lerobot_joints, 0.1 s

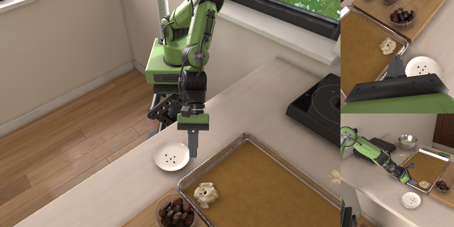R joints 52 46 -39 104 -15 -8 -158, 127 -557 85, 2 -70 -71, -100 -3 0, 0. Torso joints 243. Camera 177 -1023 761, -15 67 -72, 99 13 -9
{"j1.pos": 51.6, "j2.pos": 45.8, "j3.pos": -39.2, "j4.pos": 103.7, "j5.pos": -14.5, "j6.pos": -7.9, "j7.pos": -158.0, "grip.pos": 0, "t1.pos": 243.2}

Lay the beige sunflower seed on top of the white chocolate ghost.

{"j1.pos": 53.0, "j2.pos": 51.3, "j3.pos": -37.1, "j4.pos": 90.3, "j5.pos": -15.1, "j6.pos": 1.1, "j7.pos": -154.6, "grip.pos": 0, "t1.pos": 243.2}
